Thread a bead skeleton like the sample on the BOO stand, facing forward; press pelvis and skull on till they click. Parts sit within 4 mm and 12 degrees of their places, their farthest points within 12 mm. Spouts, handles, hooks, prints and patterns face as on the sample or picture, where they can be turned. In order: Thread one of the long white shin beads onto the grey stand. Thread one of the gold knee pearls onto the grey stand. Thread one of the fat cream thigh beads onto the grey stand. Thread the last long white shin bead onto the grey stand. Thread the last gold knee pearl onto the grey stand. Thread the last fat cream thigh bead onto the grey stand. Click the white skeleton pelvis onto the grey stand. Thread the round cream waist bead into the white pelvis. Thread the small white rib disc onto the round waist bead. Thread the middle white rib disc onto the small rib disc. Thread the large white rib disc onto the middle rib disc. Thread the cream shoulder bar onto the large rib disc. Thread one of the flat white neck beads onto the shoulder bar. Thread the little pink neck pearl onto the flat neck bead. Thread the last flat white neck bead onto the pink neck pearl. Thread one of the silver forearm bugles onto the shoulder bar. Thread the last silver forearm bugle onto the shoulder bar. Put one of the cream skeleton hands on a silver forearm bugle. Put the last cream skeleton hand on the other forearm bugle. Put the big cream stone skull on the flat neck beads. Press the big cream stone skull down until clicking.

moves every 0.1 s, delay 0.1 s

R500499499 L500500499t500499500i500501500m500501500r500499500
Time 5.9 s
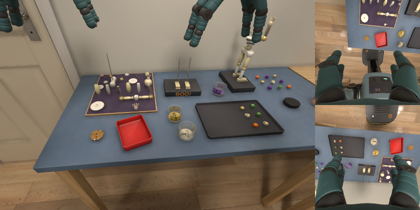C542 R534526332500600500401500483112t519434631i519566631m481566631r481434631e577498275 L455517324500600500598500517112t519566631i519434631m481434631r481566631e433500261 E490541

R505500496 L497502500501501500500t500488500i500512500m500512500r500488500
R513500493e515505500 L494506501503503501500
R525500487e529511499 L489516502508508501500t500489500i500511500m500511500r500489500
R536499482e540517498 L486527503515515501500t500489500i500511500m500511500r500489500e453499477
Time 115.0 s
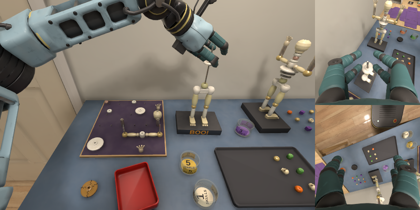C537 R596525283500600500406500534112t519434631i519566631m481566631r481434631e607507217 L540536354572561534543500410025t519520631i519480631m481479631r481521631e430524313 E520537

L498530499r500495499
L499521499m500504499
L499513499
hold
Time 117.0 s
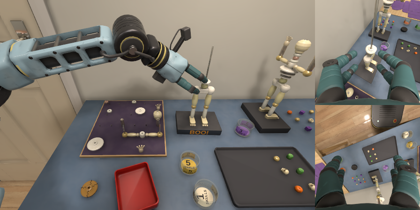C537 R596525283500600500406500534112t519434631i519566631m481566631r481434631e607507217 L526553351572561534543500410046t519531631i519469631m481469631r481531631e414533310 E520537

L441539510
L442539518
L445539525
L448538532
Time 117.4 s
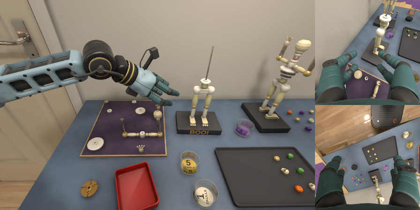C537 R596525283500600500406500534112t519434631i519566631m481566631r481434631e607507217 L507565353572561534542500409046t519531631i519469631m481469631r481531631e400543302 E520537

L453536536
L460533537
L469529532
L479525524
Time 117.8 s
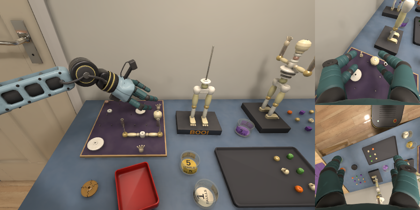C537 R596525283500600500406500534112t519434631i519566631m481566631r481434631e607507217 L492577364572561533542500409046t519531631i519469631m481469631r481531631e394550297 E520537

L488519515
L494511507
hold
hold
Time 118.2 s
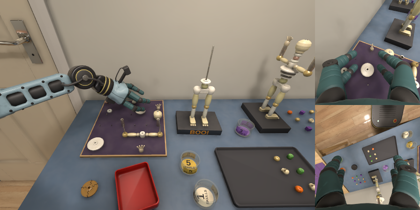C537 R596525283500600500406500534112t519434631i519566631m481566631r481434631e607507217 L487584370572562533542500409046t519531631i519469631m481469631r481531631e394552297 E520537

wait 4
L501499499
hold
L501499499
L501499499
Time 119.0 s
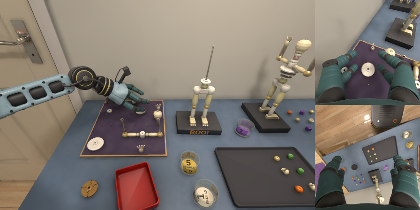C537 R596525283500600500406500534112t519434631i519566631m481566631r481434631e607507217 L486584371571562533542500409046t519531631i519469631m481469631r481531631e394552297 E520537

hold
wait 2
L500507498
L500515497500499500500
L500519497
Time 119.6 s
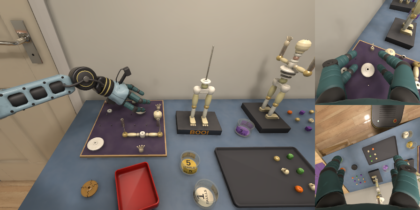C537 R596525283500600500406500534112t519434631i519566631m481566631r481434631e607507217 L487585370571562533542500409046t519531631i519469631m481469631r481531631e394552297 E520537

L500517498
L499511499
hold
hold
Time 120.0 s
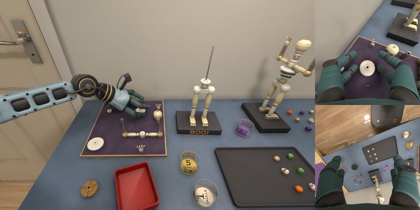C537 R596525283500600500406500534112t519434631i519566631m481566631r481434631e607507217 L487590370571562534543500410046t519531631i519469631m481469631r481531631e394553297 E520537

L500500499
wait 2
Lt500495500i500505500m500505500r500495500
L501500499500501500500
Lr500495500
Lt500497499i500503499m500504499r500495499
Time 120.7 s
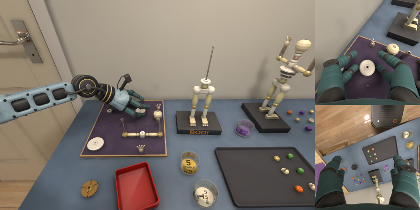C537 R596525283500600500406500534112t519434631i519566631m481566631r481434631e607507217 L487590370571562534543500410042t519529631i519471631m481470631r481531631e394553297 E520537

Lt500495499i500507499m500507499r500491498
Lm500507499
Lt500501501i500499501m500500501r500498500
L500499499t500503501
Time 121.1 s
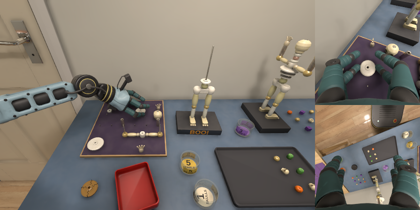C537 R596525283500600500406500534112t519434631i519566631m481566631r481434631e607507217 L487590370571562533542500409029t519523630i519478630m481475631r481527631e394553297 E520537

L500494499e500496499
L501487499t500501500r500498500e501492500
L506474498e503490503
L513464495r500498500
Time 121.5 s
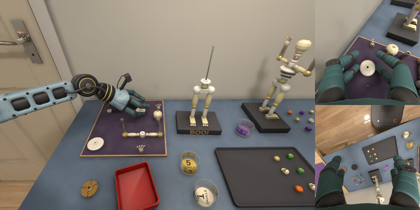C537 R596525283500600500406500534112t519434631i519566631m481566631r481434631e607507217 L487589370571562533542500409035t519526631i519475631m481474631r481527631e394552297 E520537

L523454492r500498500
L530449490
L535446488r500498500
L537445488
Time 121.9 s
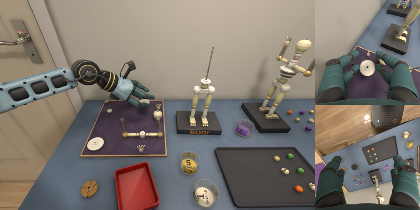C537 R596525283500600500406500534112t519434631i519566631m481566631r481434631e607507217 L493577368571562533542500409035t519526631i519474631m481473632r481526631e396548299 E520537

L538445487m500502499r500497500
L538445487
L538445487r500497499
L538445487e530470514
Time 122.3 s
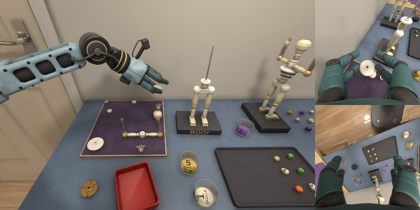C537 R596525283500600500406500534112t519434631i519566631m481566631r481434631e607507217 L504559365571562533542500409035t519526631i519474631m481473631r481526632e403541305 E520537

L538445487r500498499e532469512
L538445487m500503499e535467510
L538445487
L538446487
